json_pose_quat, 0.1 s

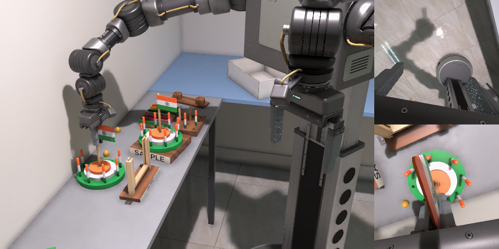R 546 -435 147, 0 0 -100, 85 53 0, 10. L 495 394 505, 0 0 -100, 0 -100 0, 110. Base. Camera 1019 827 908, -49 -73 -47, -83 56 -2
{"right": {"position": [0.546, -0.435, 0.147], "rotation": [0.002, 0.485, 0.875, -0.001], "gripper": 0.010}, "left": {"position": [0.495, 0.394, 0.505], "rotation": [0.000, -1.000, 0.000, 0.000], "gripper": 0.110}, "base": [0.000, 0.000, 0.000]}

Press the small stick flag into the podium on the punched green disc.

{"right": {"position": [0.546, -0.435, 0.140], "gripper": 0.000}}
